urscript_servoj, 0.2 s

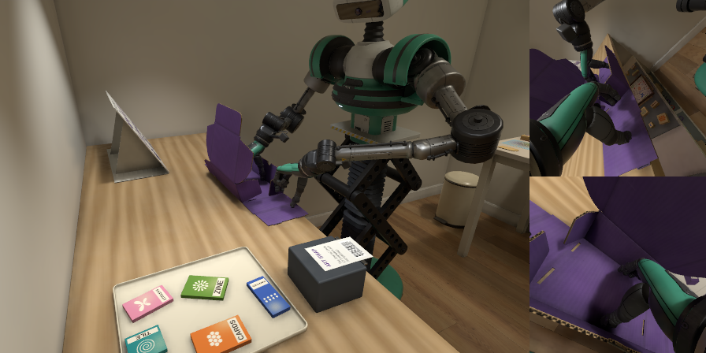R joints 24 26 -46 112 4 -79 48, 460 -63 15, 2 0 -100, 100 5 2, 96, tips 15 -9 123, 21 105 125, 4 106 125, -12 107 121, -28 103 103. L joints 40 63 -60 111 99 -41 -69, 413 129 33, 24 -18 -95, -1 98 -19, 67, tips 15 -6 124, 24 -88 125, 6 -87 126, -10 -40 66, -22 -39 60. Torso joints 294. Base. Camera 857 893 475, -40 -83 -39, -90 43 1
servoj([0.4119, 0.4462, -0.7942, 1.9567, 0.0770, -1.3842, 0.8311]) # right
rq_move(0) # right
set_thumb([0.015, -0.009, 0.123]) # right
set_index([0.021, 0.105, 0.125]) # right
set_middle([0.004, 0.106, 0.125]) # right
set_ring([-0.012, 0.107, 0.121]) # right
set_little([-0.028, 0.103, 0.103]) # right
servoj([0.6933, 1.1026, -1.0441, 1.9350, 1.7288, -0.7095, -1.2090]) # left
rq_move(77) # left
set_thumb([0.015, -0.006, 0.124]) # left
set_index([0.024, -0.088, 0.125]) # left
set_middle([0.006, -0.087, 0.126]) # left
set_ring([-0.010, -0.040, 0.066]) # left
set_little([-0.022, -0.039, 0.060]) # left
set_torso([0.294])
set_base([0.000, 0.000, 0.0000])

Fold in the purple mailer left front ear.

servoj([0.4141, 0.4417, -0.7939, 1.9326, 0.0995, -1.3797, 0.8208]) # right
set_thumb([0.015, -0.008, 0.123]) # right
set_index([0.021, 0.106, 0.124]) # right
set_middle([0.005, 0.107, 0.126]) # right
set_ring([-0.012, 0.107, 0.122]) # right
set_little([-0.028, 0.105, 0.102]) # right
servoj([0.7070, 1.0311, -1.0285, 1.8783, 1.7893, -0.7455, -1.2236]) # left
rq_move(75) # left
set_thumb([0.015, -0.006, 0.125]) # left
set_index([0.024, -0.089, 0.125]) # left
set_middle([0.006, -0.088, 0.125]) # left
set_little([-0.021, -0.039, 0.060]) # left
set_base([0.000, 0.000, 0.0001])
